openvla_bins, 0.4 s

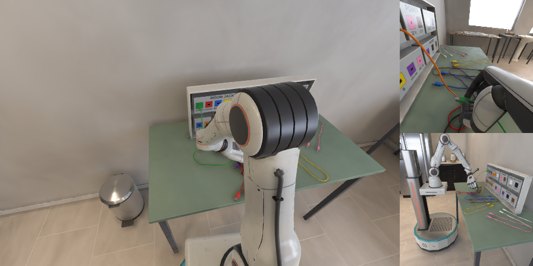R 196 90 881, 13 29 95, 98 8 -16, 0, tips 23 51 154, 26 79 157, 9 65 89, -15 62 79, -32 59 72. Base. Camera 731, 0 -72 -70

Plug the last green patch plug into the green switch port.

104 118 149 126 115 101 0 129 127 128 128 128 128 128 128 128 128 128 128 128 128 128 128 128 128
